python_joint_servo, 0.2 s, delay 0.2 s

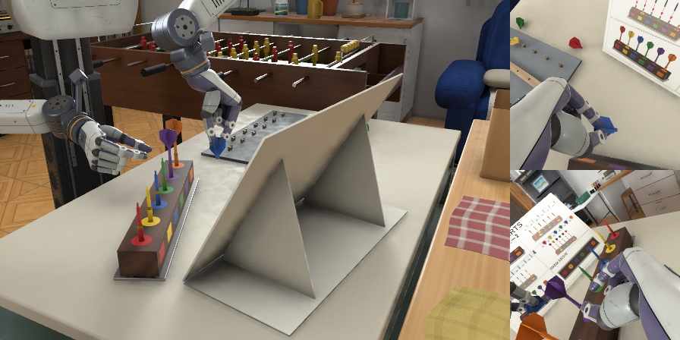R joints -13 24 -40 117 -57 -36 150, 446 -47 105, 62 73 -27, 76 -65 0, 7, tips 15 31 124, 15 63 126, 7 43 74, -10 40 66, -22 39 59. L joints 94 18 -119 100 -108 82 -7, 525 81 123, 18 -28 -94, -15 -96 25, 0, tips 15 -35 123, 17 -52 126, 7 -45 63, -10 -43 56, -22 -42 51. Torso joints 726. Base. Camera 1279 -425 448, -72 57 -40, 62 78 0
right.servo_j([-0.221, 0.420, -0.705, 2.043, -0.996, -0.634, 2.617])
right.gripper.move(0.007)
right.move_thumb(0.015, 0.031, 0.124)
right.move_index(0.015, 0.063, 0.126)
right.move_middle(0.007, 0.043, 0.074)
right.move_ring(-0.010, 0.040, 0.066)
right.move_little(-0.022, 0.039, 0.059)
left.servo_j([1.640, 0.316, -2.072, 1.750, -1.879, 1.428, -0.116])
left.gripper.move(0.000)
left.move_thumb(0.015, -0.035, 0.123)
left.move_index(0.017, -0.052, 0.126)
left.move_middle(0.007, -0.045, 0.063)
left.move_ring(-0.010, -0.043, 0.056)
left.move_little(-0.022, -0.042, 0.051)
torso.move(0.726)
base.move(0.000, 0.000, 0.000)

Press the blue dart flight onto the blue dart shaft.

right.servo_j([-0.223, 0.419, -0.704, 2.039, -1.001, -0.631, 2.622])
right.gripper.move(0.008)
right.move_index(0.016, 0.063, 0.126)
right.move_ring(-0.010, 0.040, 0.065)
right.move_little(-0.021, 0.039, 0.059)
left.servo_j([1.658, 0.289, -2.070, 1.720, -1.898, 1.354, -0.422])
left.move_thumb(0.017, -0.048, 0.119)
left.move_index(0.018, -0.040, 0.121)
left.move_middle(0.006, -0.045, 0.063)
left.move_little(-0.022, -0.042, 0.050)
torso.move(0.728)
